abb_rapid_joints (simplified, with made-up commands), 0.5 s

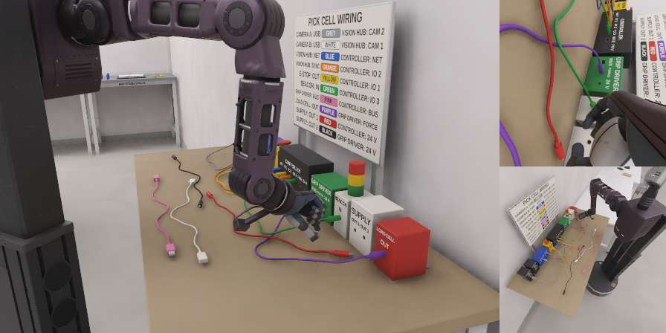R joints 5 92 -101 96 -62 -62 120, 164 -567 44, 18 -67 -72, 97 25 0, 11, tips 14 23 91, 14 57 92, 6 37 62, -8 33 56, -18 33 50. Torso joints 802. Base. Camera -541 -796 417, 84 46 -30, 47 -88 -2
MoveAbsJ [5.4,91.9,-100.8,96.2,-61.7,-61.7,120.5], v10, fine, tool0;
g_MoveTo 11.5;
Set_thumb [14.1,22.5,90.6];
Set_index [14.5,56.6,91.7];
Set_middle [5.6,36.6,62.5];
Set_ring [-8.1,33.4,55.6];
Set_little [-18.0,33.0,50.0];
Set_torso [801.9];
Set_base [0.0,0.0,0.0];

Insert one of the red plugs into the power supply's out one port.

MoveAbsJ [5.5,87.5,-100.3,87.3,-62.7,-59.1,125.1], v80, fine, tool0;
g_MoveTo 11.1;
Set_thumb [14.2,23.1,90.5];
Set_middle [5.5,36.9,62.4];
Set_ring [-8.1,33.6,54.9];
Set_little [-17.7,33.1,49.7];
Set_base [0.1,0.0,0.0];
